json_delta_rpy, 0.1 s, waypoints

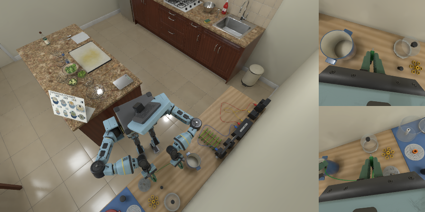R 534 -128 290, 65 10 -75, 15 -99 0, 11. L 552 122 212, 59 15 -80, 25 -97 1, 11. Base. Camera 693 -147 1643, -46 24 -85, 50 87 -2

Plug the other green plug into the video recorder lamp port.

{"right": {"position": {"x": -24.8, "y": -7.0, "z": 32.9}, "rotation": {"roll": 0.1, "pitch": 0.0, "yaw": -12.2}, "grip": 0.00}, "left": {"position": {"x": -21.2, "y": 20.1, "z": 72.9}, "rotation": {"roll": 0.5, "pitch": -0.1, "yaw": -15.3}, "grip": 0.00}}
